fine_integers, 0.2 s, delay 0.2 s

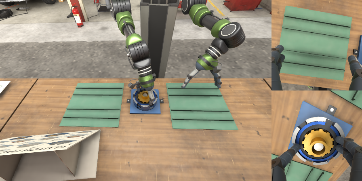R 499 13 57, -1 -1 -100, -77 -64 1, 85, tips 0 -49 145, 12 53 146, -12 53 146. L 426 273 106, 33 7 -94, 23 -97 1, 126, tips 0 84 140, 12 -83 141, -12 -83 141. Base. Camera 885 67 588, -60 -16 -78, -21 98 -4
49920,1262,5713,28311,-13334,-14,8513,0,-4935,14530,1152,5253,14561,-1152,5323,14550,42613,27305,10640,-30404,-3633,-5376,12610,0,8376,14017,1152,-8316,14142,-1151,-8299,14120,0,0,0

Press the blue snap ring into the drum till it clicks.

49519,1023,4211,28308,-13324,-59,8676,0,-5729,14590,1151,4967,14795,-1152,4836,14780,42726,27314,10618,-30409,-3633,-5334,12610,0,8381,14012,1152,-8330,14087,-1152,-8360,14103,4,-1,3
